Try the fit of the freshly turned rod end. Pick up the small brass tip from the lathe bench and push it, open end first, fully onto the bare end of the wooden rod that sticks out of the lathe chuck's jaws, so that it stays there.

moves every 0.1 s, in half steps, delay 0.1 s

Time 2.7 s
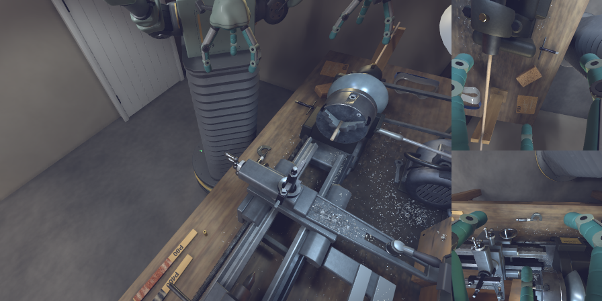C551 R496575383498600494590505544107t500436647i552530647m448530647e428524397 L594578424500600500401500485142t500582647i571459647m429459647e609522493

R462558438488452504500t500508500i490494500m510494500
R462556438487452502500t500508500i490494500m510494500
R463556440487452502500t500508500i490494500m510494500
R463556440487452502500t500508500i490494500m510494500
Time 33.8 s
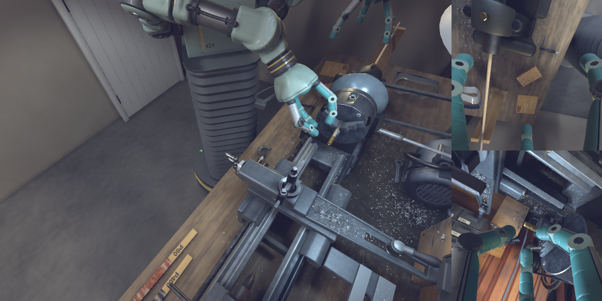C551 R545592343554572457561501579032t500475647i520512647m480511646e448534393 L594578424500600500401500485142t500582647i571459647m429459647e609522494

R479474517i501500500
hold
hold
hold
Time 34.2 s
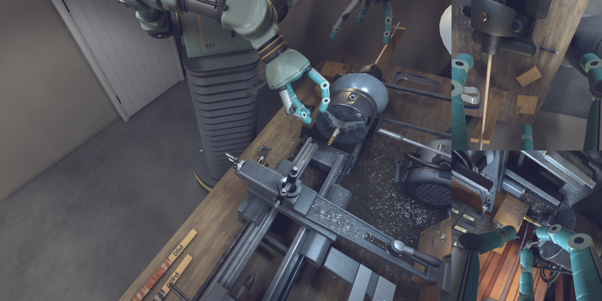C551 R541586346554572457561501579032t500475647i521512647m480512646e444530395 L594578424500600500401500485142t500582647i571459647m429459647e609522493

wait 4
R498498501
hold
hold
hold
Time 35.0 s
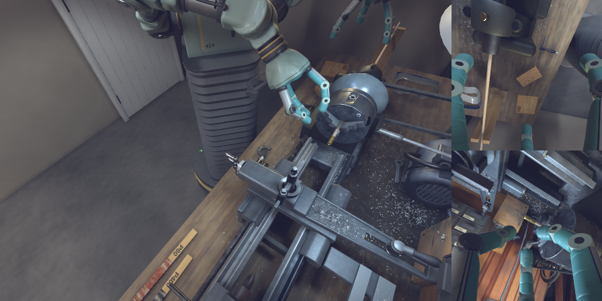C551 R541586346554572457561501579032t500475647i521512647m480512646e444530395 L594578424500600500401500485142t500582647i571459647m429459647e609522494

hold
hold
hold
hold
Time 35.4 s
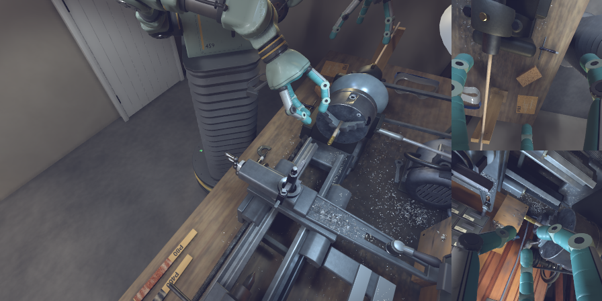C551 R542586346554572457561501579032t500475647i521512647m480512646e444530394 L594578424500600500401500485142t500582647i571459647m429459647e609522494

hold
hold
hold
hold
